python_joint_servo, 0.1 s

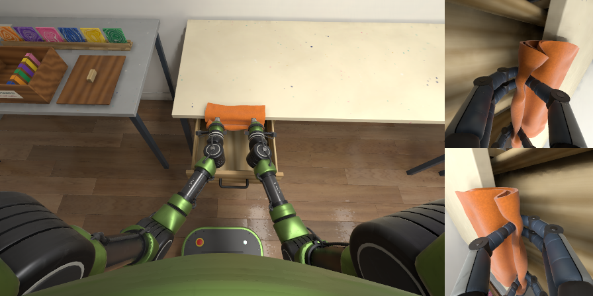R joints -15 -5 91 -71 -17 -108, 607 -137 789, 64 -2 -77, -77 1 -64, 2, tips 0 -13 146, 12 6 147, -12 6 147. L joints -30 1 83 -78 -29 -98, 610 22 789, 64 -2 -77, 77 -2 64, 3, tips 0 14 146, 12 -7 147, -12 -6 147. Torso joints 617. Base. Head 0 63. Camera 96 0 1602, 45 0 -89, 0 -100 0
right.servo_j([-0.264, -0.094, 1.582, -1.231, -0.299, -1.877])
right.gripper.move(0.002)
right.move_thumb(0.000, -0.013, 0.146)
right.move_index(0.012, 0.006, 0.147)
right.move_middle(-0.012, 0.006, 0.147)
left.servo_j([-0.526, 0.022, 1.457, -1.370, -0.499, -1.705])
left.gripper.move(0.003)
left.move_thumb(0.000, 0.014, 0.146)
left.move_index(0.012, -0.007, 0.147)
left.move_middle(-0.012, -0.006, 0.147)
torso.move(0.617)
base.move(0.000, 0.000, 0.000)
head.move(0.001, 1.100)

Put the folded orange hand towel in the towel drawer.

right.servo_j([-0.264, -0.089, 1.562, -1.113, -0.314, -1.980])
right.gripper.move(0.000)
right.move_thumb(0.000, 0.017, 0.130)
right.move_index(0.012, -0.015, 0.136)
right.move_middle(-0.012, -0.017, 0.135)
left.servo_j([-0.523, 0.026, 1.440, -1.282, -0.502, -1.775])
left.gripper.move(0.000)
left.move_thumb(0.000, -0.020, 0.126)
left.move_index(0.012, 0.018, 0.133)
left.move_middle(-0.012, 0.019, 0.133)
